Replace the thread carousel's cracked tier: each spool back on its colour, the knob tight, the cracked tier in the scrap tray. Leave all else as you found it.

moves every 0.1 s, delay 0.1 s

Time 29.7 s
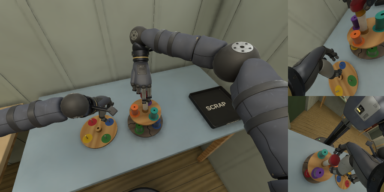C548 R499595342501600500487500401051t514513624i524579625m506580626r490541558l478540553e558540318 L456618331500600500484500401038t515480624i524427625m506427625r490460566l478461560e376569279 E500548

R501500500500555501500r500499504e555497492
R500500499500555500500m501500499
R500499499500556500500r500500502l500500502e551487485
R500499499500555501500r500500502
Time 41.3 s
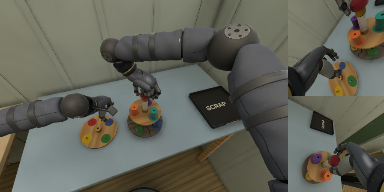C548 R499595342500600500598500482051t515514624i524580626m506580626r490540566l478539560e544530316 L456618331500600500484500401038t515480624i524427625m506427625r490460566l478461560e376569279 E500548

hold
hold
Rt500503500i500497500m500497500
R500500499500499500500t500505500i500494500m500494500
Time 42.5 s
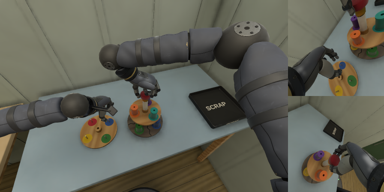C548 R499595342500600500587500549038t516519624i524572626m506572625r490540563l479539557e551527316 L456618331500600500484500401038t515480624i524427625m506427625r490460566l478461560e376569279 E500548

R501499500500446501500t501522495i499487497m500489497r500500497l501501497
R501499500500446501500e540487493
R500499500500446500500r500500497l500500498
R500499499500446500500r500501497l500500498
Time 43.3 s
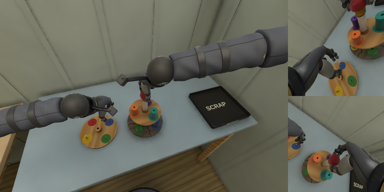C548 R499595342501600500451500587038t516520624i525572626m506572625r490541558l479540552e587524309 L456618331500600500484500401038t515480624i524427625m506427625r490460566l478461560e376569279 E500548

R501499498499457500500
R501499499500462501500m500488496r499501499l500501499
R501499499499464501500
R501499499499465501500
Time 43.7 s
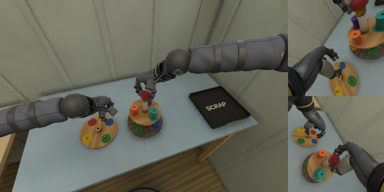C548 R499595342501600501411500546038t515520624i525573626m506573625r490542556l478542551e595528306 L456618331500600500484500401038t515480624i524427625m506427625r490460566l478461560e376569279 E500548

R500499499499466501500t503521495r500501499e504534505
R501498499499466500500e501546507
R501499499499461500500e491548510
R501499499499454500500
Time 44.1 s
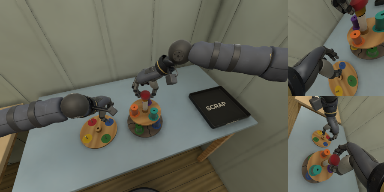C548 R499595342500600501400500502038t516520624i525573626m506572625r490543556l478542551e594545309 L456618331500600500484500401038t515480624i524427625m506427625r490460566l478461560e376569279 E500548

R501499499499450500500
R501499499499447500500
R501500500499445500500e453504516
R501500500500445500500e447494516
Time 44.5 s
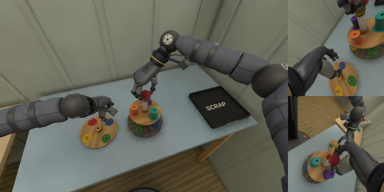C548 R499594342499600500434499425038t516520624i525572626m506572625r490543556l478542551e578551316 L456618331500600500484500401038t515480624i524427625m506427625r490460566l478461560e376569279 E500548

R501499499500446499500
R501499499501446499500e449489508
R501500499500445500500e450476504
R501500500500445500500e455469500
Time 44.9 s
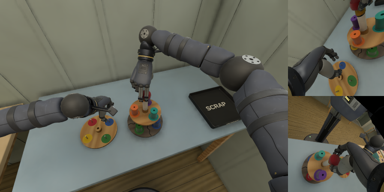C548 R499595342499600500498500400038t516519624i525572626m506572625r490543556l478542551e556546319 L456618331500600500484500401038t515480624i524427625m506427625r490460566l478461560e376570279 E500548

R501498500500455499500e467476497
R501497499500474499500
R501497499500490500500
hold
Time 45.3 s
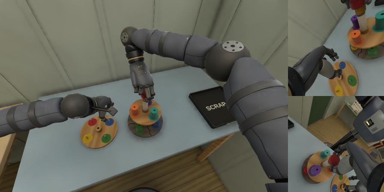C548 R499594342500600499541500409038t516519624i525572625m506571625r490543556l478542551e547539318 L456618331500600500484500401038t515480624i524427625m506427625r490460566l478461560e376569279 E500548

hold
hold
R500491500e499489498
R501481500e498480497
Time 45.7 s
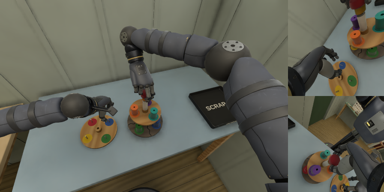C548 R499591342500600500541500409038t516519624i525572625m506572625r490543556l478542551e547538318 L456618331500600500484500401038t515480624i524427625m506427625r490460566l478461560e376569279 E500548

R502470501500502500500e497470494
R503466502500505500500e496466492
R505476505500510500500e501479495
R508492508500514500500e508495499
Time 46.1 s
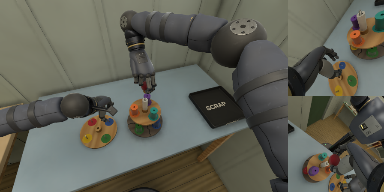C548 R500580343500600500534500406038t516519624i525572625m506572625r490543556l478542551e546526316 L456618332500600500484500401038t515480624i524427625m506427625r490460566l478461560e376569279 E500548

R512506511500517500500e512504502
R513512512500519500500e514508503
R513515511500519500500t503523495i497487497m499490497e515510503
R512514510500519500500e516509502
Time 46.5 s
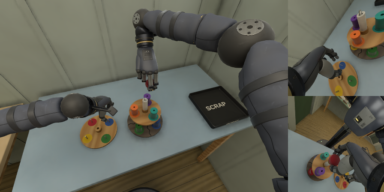C548 R506585348500600500504500400038t517519624i524572625m506571625r490543556l478542551e552529317 L456618331500600500484500401038t515480624i524427625m506427625r490460566l478461560e376569279 E500548

R512514510500519500500e516509502
R512513511500519500500e515509502 L502498500
R512514511500519500500e516509501 L509494502
R512514511500519501500e518511501 L519487505
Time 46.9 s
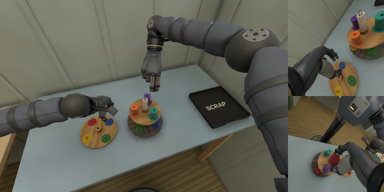C548 R511592353500600499476499403038t517519624i523572625m505571625r490543556l478542551e558533318 L459616332500600500484500401038t515480624i524427625m506427625r490460566l478461560e377570280 E500548

R512514511500519501500e519514501 L530479507
R513514511500518500500t501523494i499487497 L539473509
R513513510500518500500 L543470510
R512513510501519500500 L543470510
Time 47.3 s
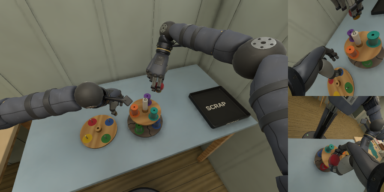C548 R516598358500600499450499413038t517519624i524572625m505571625r490543556l478542551e566538317 L475605336500600500484500401038t515480624i524427625m506427625r490460566l478461560e389569295 E500548

R511513510501519500500 L542470509e542486534
R512513510500519500500t500522495e519512497 L542471509
R512514510500519500500 L541476509
R512514511500519500500 L538485509
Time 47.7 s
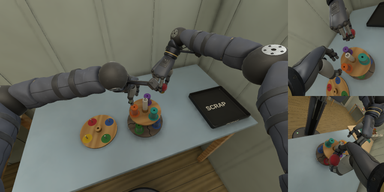C548 R521603362500600500428500431038t516519624i524572625m505571625r490543556l478542551e574542316 L492593340500600499484499401038t515480624i524427625m506427625r490460566l478461560e407563308 E500548

R512513511500518500500 L528506506
R511513510500518500500 L517526503
R511513510501519500500 L506533501
R511513510501519500500 L501528500
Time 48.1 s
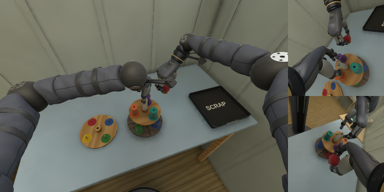C548 R525609366500600499413500450038t516519624i524572625m505571625r490543556l478542551e581546315 L499602342500600499484499401038t515480624i524427625m506427625r490460566l478461560e415568310 E500548

R511513511500519501500 L500516500
R512514510500519501500e513503495 Le499502499
R512514511500519500500
R512513511501518500500
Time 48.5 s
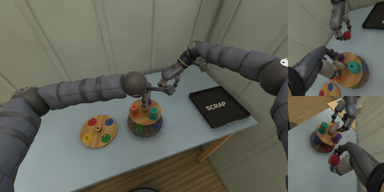C548 R530615371499600499403499477038t516519624i524572625m505571625r490543556l478542551e586547313 L499606342500600500484500401038t515480624i524427625m506427625r490460566l478461560e415570310 E500548

R512514510501518500500
R512513510500519500500
R512513510500519500500
R512514510500519500500
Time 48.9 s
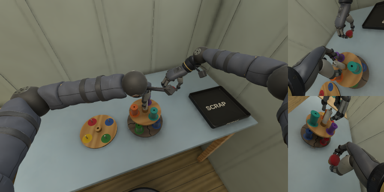C548 R535621376499600500400499504038t516519624i524572625m505571625r490543556l478542551e591550310 L499606342500600500484500401038t515480624i524427625m506427625r490460566l478461560e415570310 E500548

R512514511500519500500e507499496
R511514511500519500500e506499496
R511513511501519500500e508503495
R512514510501519500500e508507496
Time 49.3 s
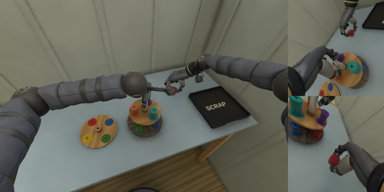C548 R540627381499600500405499532038t516519624i524572625m505571625r490543556l478542551e595551309 L499606342500600500484500401038t515480624i524427625m506427625r490460566l478461560e415570310 E500548

R512513511501518500500e506506496
R512514510500518500500
R511515510500519500500
R511516510500518500500
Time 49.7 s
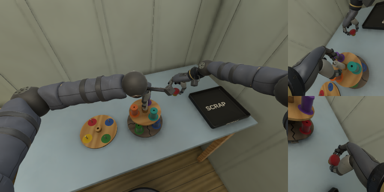C548 R545633385499600500418499557038t515519624i524572625m505571625r490543556l478542551e596553308 L499606342500600500484500401038t515480624i524427625m506427625r490460566l478461560e415570310 E500548

R508521507500514500500
R505525505500509499500
R503522502
R501513501501501500500
